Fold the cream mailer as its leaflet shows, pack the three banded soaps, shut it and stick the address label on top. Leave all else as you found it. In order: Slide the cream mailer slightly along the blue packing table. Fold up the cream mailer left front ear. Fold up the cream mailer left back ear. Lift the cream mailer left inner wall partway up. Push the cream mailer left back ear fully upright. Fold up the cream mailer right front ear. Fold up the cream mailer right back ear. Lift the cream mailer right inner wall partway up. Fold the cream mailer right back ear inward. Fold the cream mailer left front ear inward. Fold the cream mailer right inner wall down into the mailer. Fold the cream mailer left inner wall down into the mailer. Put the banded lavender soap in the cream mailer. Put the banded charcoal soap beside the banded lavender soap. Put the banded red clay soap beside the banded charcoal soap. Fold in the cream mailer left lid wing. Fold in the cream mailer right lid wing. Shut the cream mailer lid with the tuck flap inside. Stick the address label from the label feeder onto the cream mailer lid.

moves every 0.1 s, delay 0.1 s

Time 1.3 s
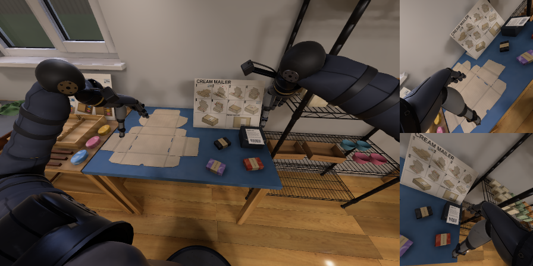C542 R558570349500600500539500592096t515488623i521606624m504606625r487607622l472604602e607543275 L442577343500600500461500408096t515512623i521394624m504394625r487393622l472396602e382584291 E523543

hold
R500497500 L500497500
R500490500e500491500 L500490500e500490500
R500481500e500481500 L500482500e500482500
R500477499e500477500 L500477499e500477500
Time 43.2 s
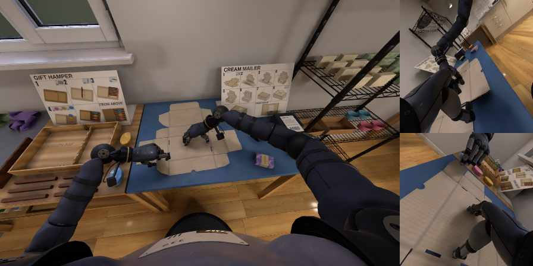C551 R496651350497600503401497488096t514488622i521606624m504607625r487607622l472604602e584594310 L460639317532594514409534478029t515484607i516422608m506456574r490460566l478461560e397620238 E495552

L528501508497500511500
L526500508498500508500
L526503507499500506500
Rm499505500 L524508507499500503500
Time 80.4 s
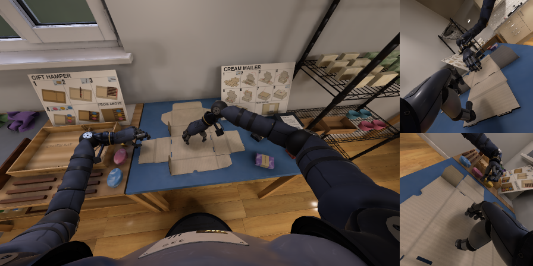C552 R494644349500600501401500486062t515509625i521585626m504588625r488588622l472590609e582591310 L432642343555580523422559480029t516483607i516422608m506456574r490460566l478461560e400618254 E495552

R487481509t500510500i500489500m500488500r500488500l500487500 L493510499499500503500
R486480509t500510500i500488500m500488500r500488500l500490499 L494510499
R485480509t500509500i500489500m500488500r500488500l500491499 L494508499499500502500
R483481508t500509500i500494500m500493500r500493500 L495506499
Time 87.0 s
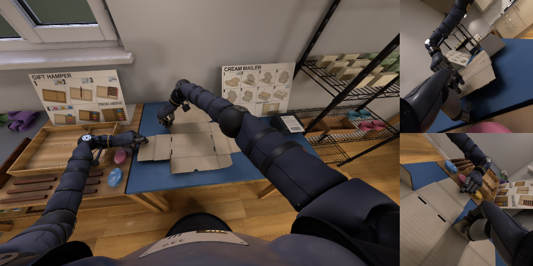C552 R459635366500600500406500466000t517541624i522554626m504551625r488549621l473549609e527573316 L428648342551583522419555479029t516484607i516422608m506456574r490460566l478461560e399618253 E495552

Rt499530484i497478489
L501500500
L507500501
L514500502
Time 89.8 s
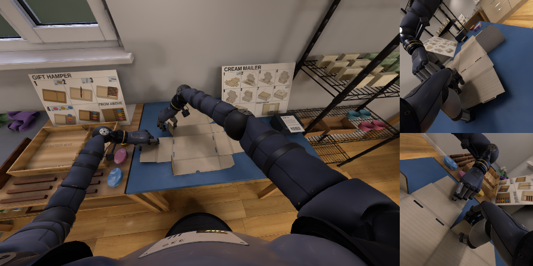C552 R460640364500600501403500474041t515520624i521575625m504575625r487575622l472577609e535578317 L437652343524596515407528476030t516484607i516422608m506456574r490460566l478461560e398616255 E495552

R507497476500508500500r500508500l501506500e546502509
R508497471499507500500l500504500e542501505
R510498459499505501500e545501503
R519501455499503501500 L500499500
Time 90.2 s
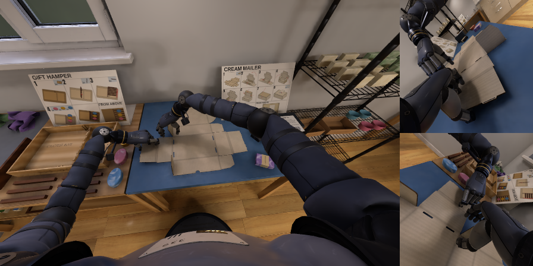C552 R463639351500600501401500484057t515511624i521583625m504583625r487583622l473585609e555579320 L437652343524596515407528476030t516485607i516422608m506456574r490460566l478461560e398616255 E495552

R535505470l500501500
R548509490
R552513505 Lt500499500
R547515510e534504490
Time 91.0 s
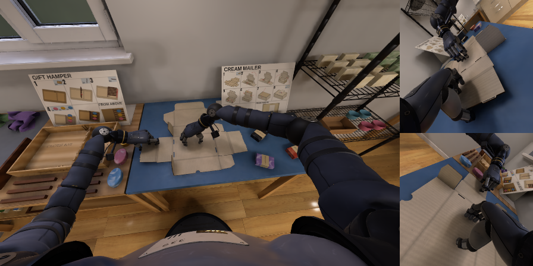C552 R492650348499600500401499485057t515511624i521583625m504583625r487583622l473586609e581584314 L437652343524596515407528476029t516484607i516422608m506456574r490460566l478461560e397616255 E495552

R500517500
R501521499t499501501
R502522499 L500502502499500500500
Rt499503501i500502501m500502501
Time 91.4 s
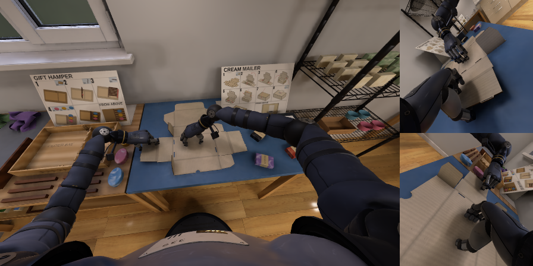C551 R491650349500600501401500485058t516508624i521581625m504581624r487583622l473586609e580584316 L437652344524596516407528476029t517483607i516422608m506456574r490460566l478461560e398616257 E495552

R503522500499500500500t499504501m500503501
Rt499505501 Lt499501500
Ri500504501m500504501
Rt498506501
L499502505
Rt498506500i500504501m500504501 L499502506
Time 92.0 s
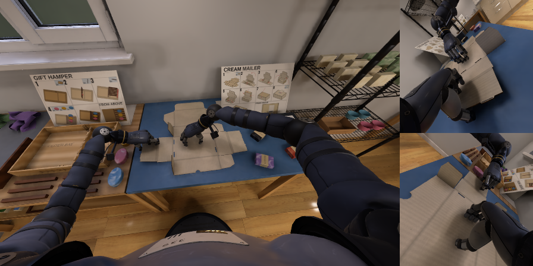C551 R491650349500600501401500486058t516508625i521581625m504582625r487583622l473586609e580584316 L437652344524596515407527476029t516484607i516422608m506456574r490460566l478461560e398616257 E495552

Rt498507500i500505501
Rt497507500i499505501
Ri499505500
Rt497507500m500503501
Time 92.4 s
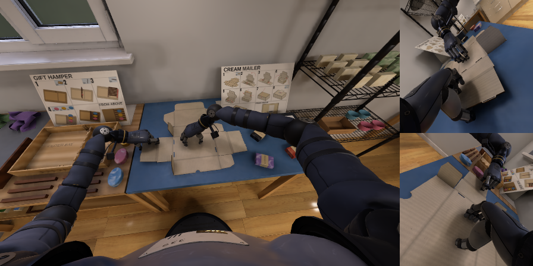C551 R491650349499600501401499486059t516509625i521582626m504584625r487583622l473586609e580584316 L437652345524596515407527476030t516484607i516422608m506456574r490460566l478461560e398616258 E495552

Rt497507500i499505500 L500502503
L502499502499500502500
Rt497508500i499505500 L505496501499500504500
Rt496508500 L506492502498500505500
Rm500502501 L508490504498501504500
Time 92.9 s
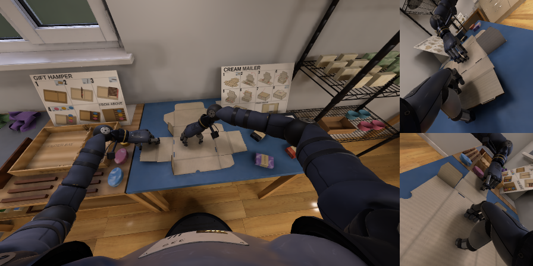C551 R491650349500600501401500486059t516509625i521582626m504584625r487583622l473586609e580584316 L438650344521597515406524476030t515484607i516422608m506456574r490460566l478461560e397615258 E495552

Ri499506500 L511489505498501504500
Rt496509499 L514488505498500504500
L518483505
L522477506t501498499
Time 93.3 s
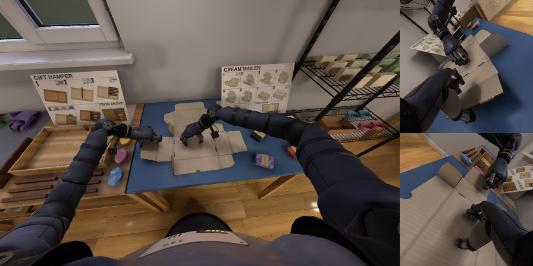C551 R491650349499600501401500486059t516509624i521582625m504584625r487583622l473586609e580584316 L442644345515598513405517476031t515485607i516422608m506456574r490460566l478461560e397614262 E495552

L525472507
Rt496509500i499506500 L527471507
Rt496510500m500501501 L528472507
Rt495510500 L531473507
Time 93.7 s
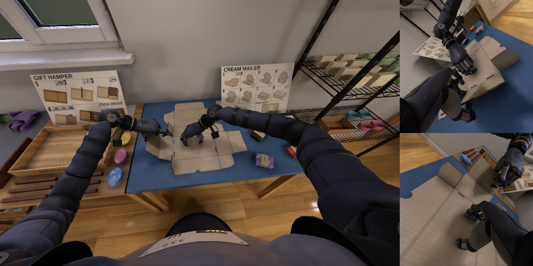C551 R491650349499600501401499486059t516510624i521583625m504584625r487583622l473586609e580584316 L452632346514598513404517476029t516483607i516422608m506456574r490460566l478461560e399612268 E495552

Rm501500501 L535477508
L535483508
L522492507500500500500
Rt495510500 Lt499500500
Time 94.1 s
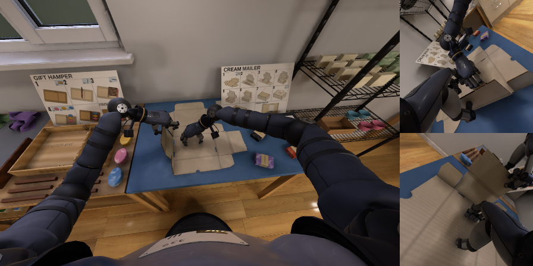C552 R491650349499600501401499486059t516510624i521584625m504584625r487583622l473586609e580584316 L467622348515598513404517476029t516483607i516422608m506456574r490460566l478461560e405611276 E495552

Rm500499502
Lt499501500
Rt495511500i500504500
Ri500502500
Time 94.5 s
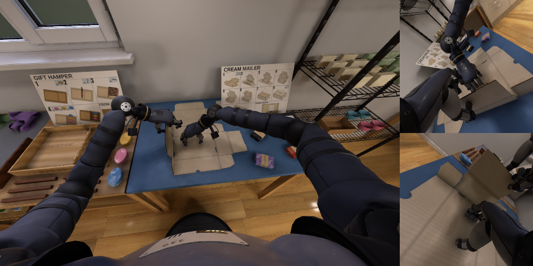C551 R491650349499600501401500486061t516509624i520587625m504583625r487583622l473586609e580584316 L467622348515598513404517476029t516484607i516422608m506456574r490460566l478461560e405611276 E495552

Rt498509500i501498500m500499500 L499504504
Rt500514499i500493500m500497500
Rt500522497i500488499m500495499
Rt501525497i500487500 L501503504
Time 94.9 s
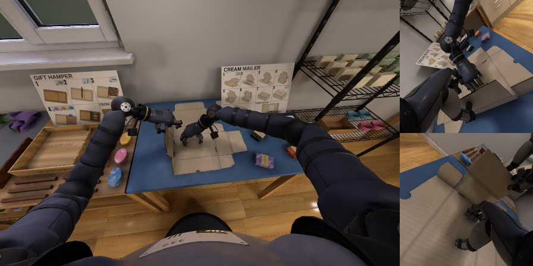C552 R491650349500600501401500486062t516508624i521587625m504582625r487583622l473586609e580584316 L467622348515598513404517476029t516484607i516422608m506456574r490460566l478461560e405611275 E495552

R504522499t500524497i500488500
Rt500520498i500489500m500499500
Rt499513499i500491500m500502500 L498502503
Rt499509500i500492500m500503501 L482507496
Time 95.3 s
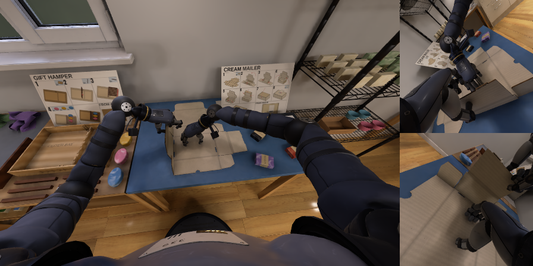C552 R491650349500600501401500486057t516511624i521587625m504578624r487583622l473586609e580584316 L467622348515598513404517476029t516484607i516422608m506456574r490460566l478461560e405611275 E495552

Rt499506500i500494500 L462513487
Rt499505500 L448519485
Rt499504501i500495501m500502501 L443522491t501500500
Rt499504501i500496501m500503501 L452511503
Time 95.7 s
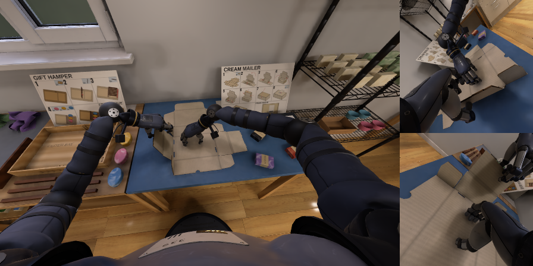C552 R491650349500600501401500486058t516510624i521586625m504579624r487583622l473586609e580584316 L451628342515598513405518476029t515484607i516422608m506456574r490460566l478461560e395611263 E495552

R503522499t499504501 L466495515500499501500
Rt499504500i500498500 L481490532502498502500
Rt499506500i500497500 L491495547503496502500
L499501555504495502500
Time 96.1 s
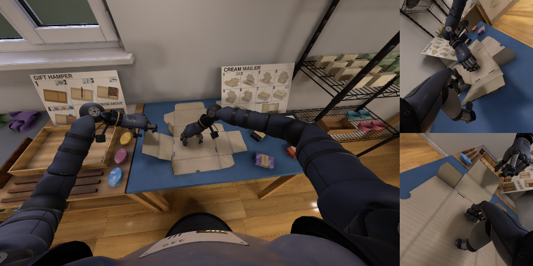C551 R491650349499600501401499486059t516509624i521585625m504580625r487583622l473586609e580584316 L438626350513598516405517474029t516484607i516422608m506456574r490460566l478461560e394607270 E495552

L504505555504495503500
Rt499505500 L519511543503496502500
L536518528
Rt499504500i500498500 L545525515
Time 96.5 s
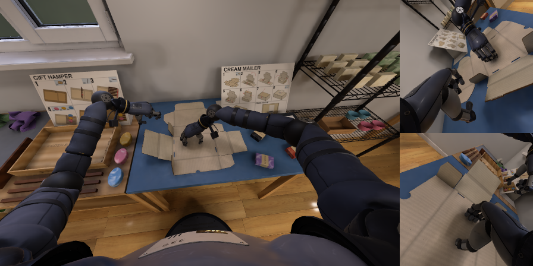C552 R491650349499600501401499486059t516509624i521585625m504580625r487583622l473586609e580584316 L443628369510597521406516470029t516484607i516422608m506456574r490460566l478461560e404605282 E495552

L546529508
Rt499503501 L538531504
Rm500502501 L529530502
L524520503
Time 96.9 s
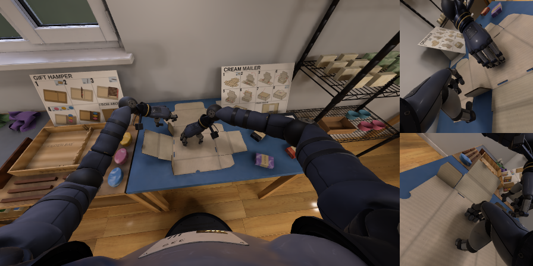C552 R491650349499600501401499486059t516509624i521586625m504580625r487583622l473586609e580584316 L460640372509597521406516469029t516484607i516422608m506456574r490460566l478461560e413610283 E495552

L524508505
L525501506
Rt499504501 L525502506
L524507506
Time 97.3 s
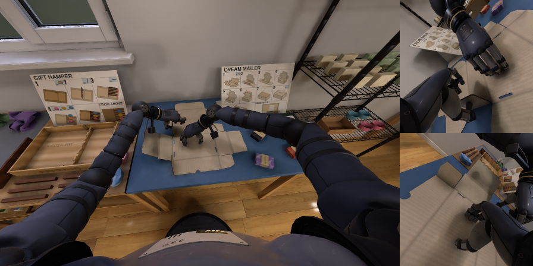C552 R491650349500600501401500486059t516509624i521585625m504580625r487583622l473586609e580584316 L470642373510597521406516469030t516484607i516422608m506456574r490460566l478461560e419611285 E495552

L523511506
Rt499505500i500497500 L519514506t499500500
Rt499506500 L516516505
L512517504
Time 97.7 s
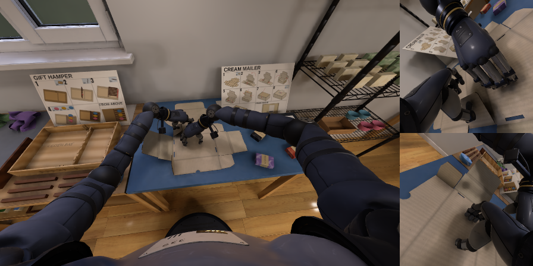C552 R491650349500600501401500486059t516509624i521585625m504580625r487583622l473586609e579584316 L479646374510597521406516469030t516484607i516422608m506456574r490460566l478461560e425612287 E495552

L509517503
Rt499505501 L504512503
Ri500498501 L502506503
Rt499504501
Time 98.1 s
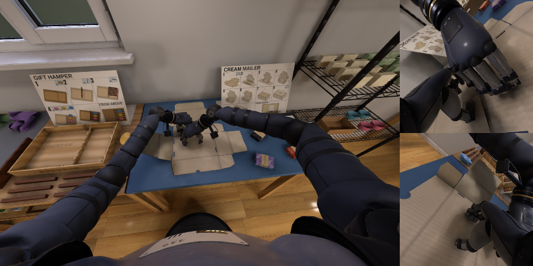C552 R491650349500600501401500486059t516509624i521586625m504580625r487583622l473586609e580584316 L483651374510597521406516469029t515484607i516422608m506456574r490460566l478461560e427612287 E495552

hold
Rt499506500i500497500
Rt499508500i500496500m500501500 Lt501500500
hold
L499502502
Rt499507500
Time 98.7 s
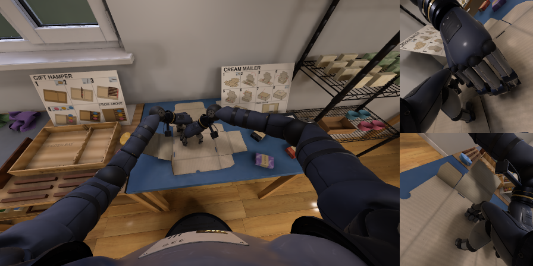C552 R491650349500600501401500486059t516509624i521586625m504580625r487583622l473586609e580584316 L483651374510597521406516469029t516484607i516422608m506456574r490460566l478461560e427612287 E495552

Rt499506500i500496500 L500503502
Rm500502500
Rt499505500i500497500
hold
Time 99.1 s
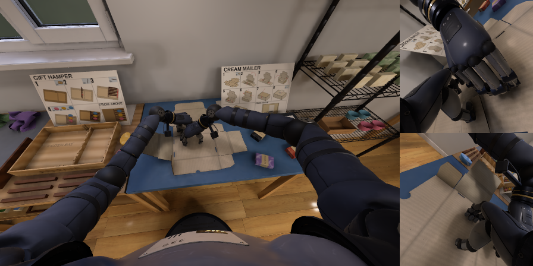C552 R491650349500600501401500486059t516509624i521586625m504580624r487583622l473586609e580584316 L483651374510597521406516469029t516484607i516422608m506456574r490460566l478461560e427612287 E495552

Rt499504501 L498496502
L494485502
R504514498i500498501 L487479501
R504500498499500500500t499505501i500497501 L481480501
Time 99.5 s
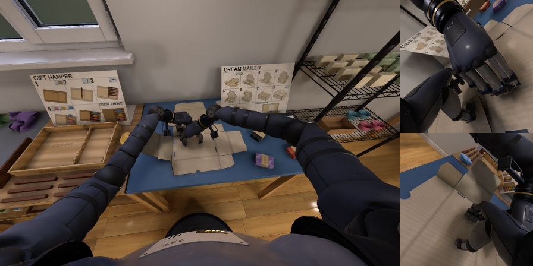C552 R491650349500600501401500486060t516509624i521586625m504581624r487583622l473586609e580584316 L481646374510597522406516469029t516484607i516422608m506456574r490460566l478461560e424612287 E495552

R510490498t499507500i501495501m500500501 L477482500
R521483496t500507499i501494500m500499500e524488495 L475480497
R534481492t500497500i500499500m500501501e535486490 L477477493t499506508i499492512
R541484488500500501500e541489484 L480475490t499510515i499490518
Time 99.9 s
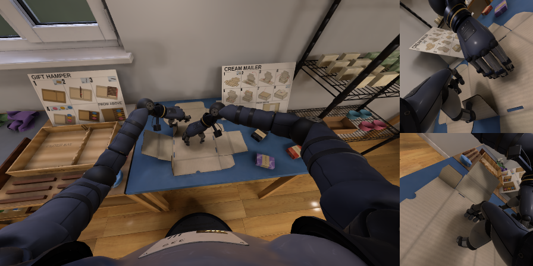C552 R498645347500600500401500486050t515517624i521581626m504582625r487583622l473586609e589580312 L471638372510597521406516469030t516484607i516422608m506456574r490460566l478461560e417609284 E495552

R528491491500500501500e527494488 L488484493t499512515
Ri500501500 Lt500507509
L499501500t502503504i500498501
Lt502500501
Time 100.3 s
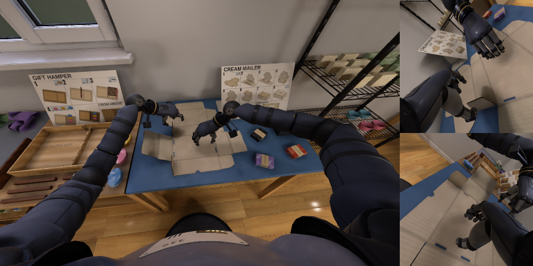C552 R507642344499600501401499486057t515511625i521582626m504583626r487583622l473586609e596578310 L467632370510597521406516469047t516497623i515412625m506456574r490460566l478461560e414609283 E495552

Lt501501501
Lt499501500
R502499499 L500498499t498501500
R505498498 L499495497
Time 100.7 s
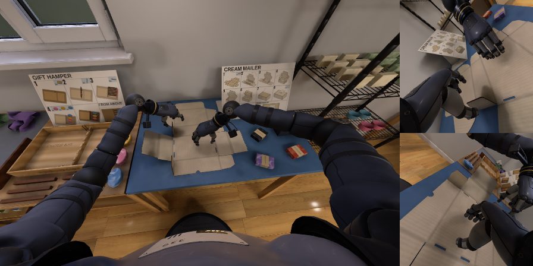C552 R507642344499600500401499486057t515511625i521583626m504583626r487583622l473586609e596578310 L467632369510597521406516469049t516497625i515410625m506456574r490460566l478461560e414609283 E495552

R513497495500501502500 L496489492499501501500
R528497486501502505500 L493477481495504503500
R540497477502503508500 L492467472491507505500
R543497474502504509500 L495466467489508506500
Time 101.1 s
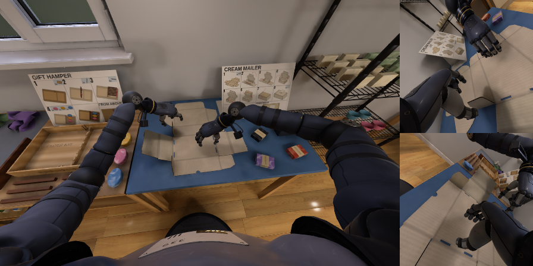C552 R515641340495600501401495488057t515511625i521583626m504583626r487583622l473586609e609578300 L465625364508598516405512472049t515497624i515410625m506456574r490460566l478461560e410606284 E495552

R540498476501504508500 L498471467489508506500
R531499481501503507500 L498478473491507505500
R522500486500501505500 L498485481493505504500
R511500493500500502500 L499492490
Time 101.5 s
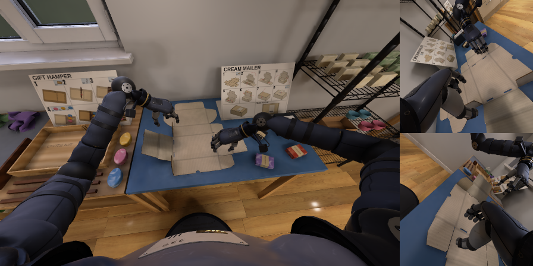C552 R530640331483598504402484493057t515511625i521583626m504583626r487583622l473586609e622576286 L463614351501600503402501481049t515497624i515410625m506456574r490460566l478461560e407601287 E495552

hold
hold
hold
hold
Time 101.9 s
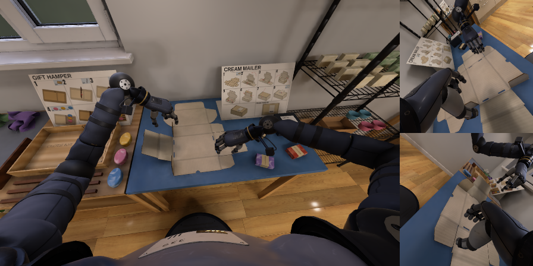C552 R532640330482598504402483493057t515511625i521583626m504583626r487583622l473586609e623576285 L463612349500600500402500482049t515497624i515410625m506456574r490460566l478461560e407600287 E495552

L500499499
L500498498
L500498498
hold
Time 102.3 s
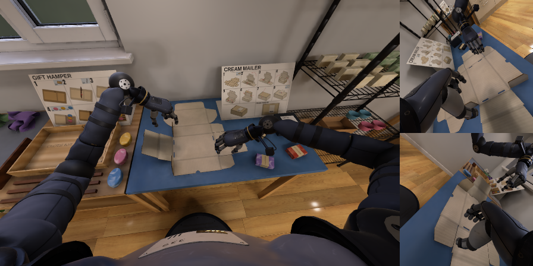C552 R532640330482598504402483493057t515511625i521583626m504583626r487583622l473586609e623576285 L463612349500600500402500482049t515497624i515410625m506456574r490460566l478461560e407600287 E495552

L500500499
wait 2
Li500499500
Lt500502500i501496500m500500506r500501502
Lt500507500i503492500m498492527r500502516l501503508
Lt500512499i505488499m498466546r498483545l500497531
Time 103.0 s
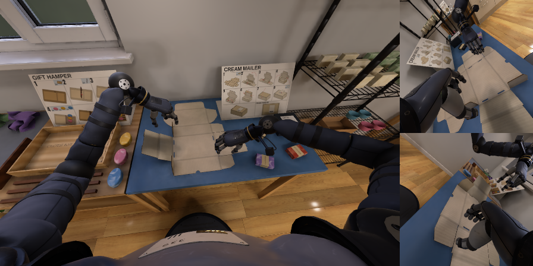C552 R532640330482598504402483493057t515511625i521583626m504583626r487583622l473586609e623576285 L463612348500600500402500482051t515498624i516407625m506457578r490461567l478461560e407600287 E495552

Lt500512498i505492499m498442542r496452553l496470547
Lt500508499i503494500m498447523r498437537l491439535
Li501496499m501469505r499449512l493440512
Lm500488500r501478500l499465496
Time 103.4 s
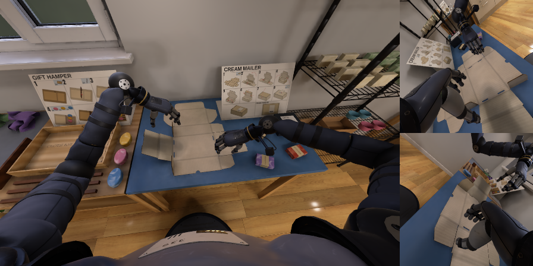C552 R532640330482598504402483493057t515511625i521583626m504583626r487583622l473586609e623576285 L463612348500600500402500482096t515512623i521396624m503401626r487410623l472420610e407600287 E495552

Lr500490498l500486494
hold
Ri500501500
Rt500496500i499505500m500491496r500497499l500499500
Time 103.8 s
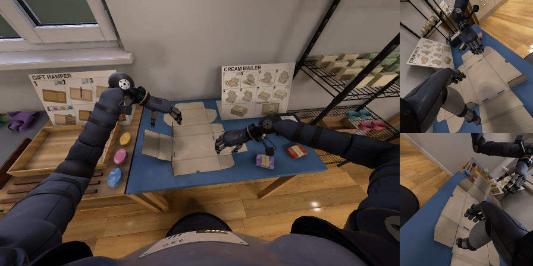C552 R532640330482598504402483493057t515511625i521583626m504583626r487583622l473586609e623576285 L463612348500600500402500482096t515512623i521394624m504394626r487394621l471396603e407600287 E495552

Rt500488501i497513501m500476485r501478491l502487500
Rt500481499i495516500m501463463r501462473l505463488
Rt500481498i495514499m502471457r502464455l506455467
Ri497510497m501485469r500480455l504469453
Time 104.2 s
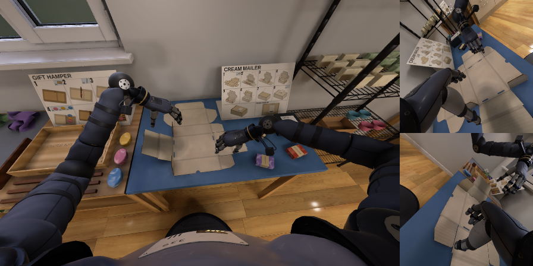C552 R532640330482598504402483493063t515496625i517598626m505551600r490552604l476559604e623576285 L463612348500600500402500482096t515512623i521394624m504394626r487394621l471396602e407600287 E495552

Rr501494473l501490465
Rm500499494r501499493l500501482
Rr501500498l500501496
Rr500500498l501500498
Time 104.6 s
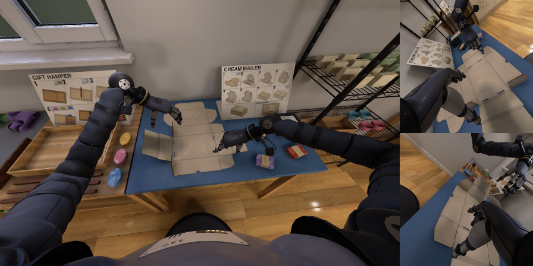C552 R532640330482598504402483493071t515488623i515603625m506543576r490540569l478539562e623576285 L463612348500600500402500482096t515512623i521394624m504394626r487394621l471396602e407600287 E495552

Rm500501499l501500498
Rr500500498
Rl500500499
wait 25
R502503499t500512502i500493501 L512504498
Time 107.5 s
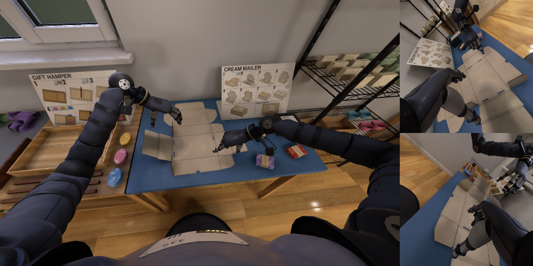C552 R532640330482598504402483493071t515488623i515603624m506544575r490540566l479539559e623576285 L463612348500600500402500482096t515512623i521394624m504394626r487394621l471396602e407600287 E495552

R503505498t500516501i500488501 L525510496500501500500
R504507497t500515499i500489500 L534516494499502500500
R504507497t500510494e501498499 L537520494499502500500
R504508497t500510488i500492489 L535527494500502500500
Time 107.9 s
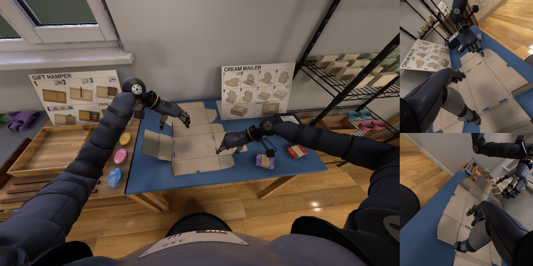C552 R533642329482598504402483492047t515505623i515590625m506544575r490540566l479539559e623576284 L476618347500600499401500485096t515512623i521394624m504394626r487393621l471396602e413604288 E495552

R504508497t501510484i501488482 L529533495
R504508497t500505491i501490484 L521539496500501499500
R504508497t500504493i500498492 L514541497
R504508497t499502498i499500501m500500499 L507541498
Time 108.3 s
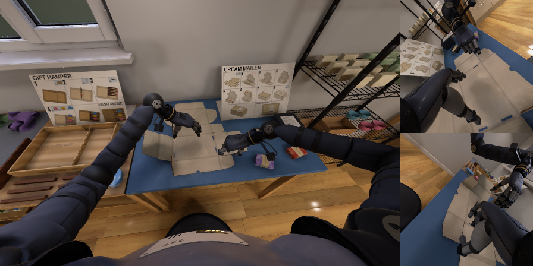C552 R535646328482598504402483493032t516514609i516578608m506544575r490540566l479539559e624577283 L486634345500600499401500486096t515512623i521394624m504394626r487393621l471396602e419610284 E495552

R503507497t500507498i500496501m500500497r500500498l500501498 L503538499501500500500
R503506497t500501501i500498499m500500499r500500499l501500500 L500531500
R503506498t500503500i501495497m500500498r500500498l500500499 L500524500
R503505498t500497499i500502498m500500502r500500501l500500501 L500518499
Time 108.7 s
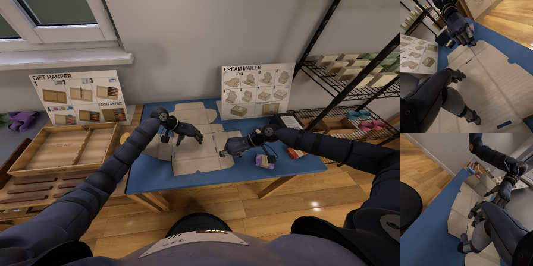C552 R536649327482598504402483493027t516518608i516575608m506544573r490540565l479539559e625578282 L487648345500600500401500486096t515512623i521394624m504394626r487393621l471396602e420614280 E495552

R502505498l500500501 L500514499
R502504498 L500512500
R502505498t500499500 L499514500
R501508500499501500500 L499518499
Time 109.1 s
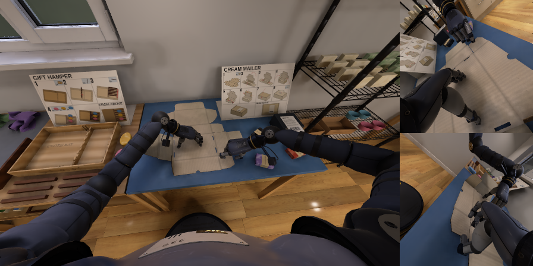C552 R537651326482598504402483492030t516516607i516578607m506544575r490540566l479539560e625579282 L487651346503600501401503486096t515512623i521394624m505395625r487393621l471396602e421616280 E495552

R500512502 L499521499
R499511502 L498522499t500499500m499498501
R499508502
R497505502 L497521499t500497501m499496501
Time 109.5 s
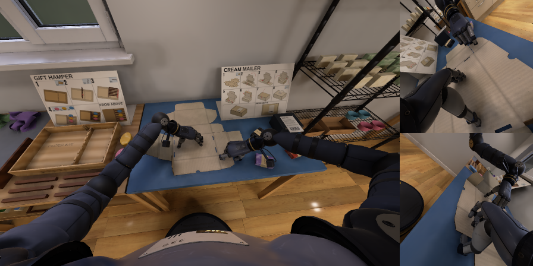C552 R537654327482598504402483493030t516516607i516578607m506544575r490540566l479539560e624581283 L487651346503600503401503486096t515515622i521394624m505396624r487393621l471396602e420616280 E495552

R494504502 Lm499495502
R491504502 Lt500496501
R491503501 Lt500495501m498494502
R492504501 Lm498494502
